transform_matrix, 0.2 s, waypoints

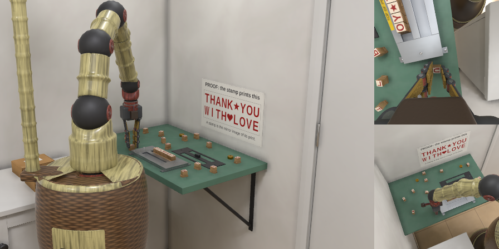R 600 -23 34, 0 0 -100, -52 86 0, 21. Camera -1448 -416 723, 96 7 -28, 7 -100 1
matrix: -0.856 -0.517 -0.002 0.600 -0.517 0.856 -0.002 -0.023 0.002 -0.001 -1.000 0.034; gripper: 0.021

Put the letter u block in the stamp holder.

matrix: -0.852 -0.524 -0.003 0.600 -0.524 0.852 -0.002 -0.023 0.004 0.000 -1.000 0.054; gripper: 0.010
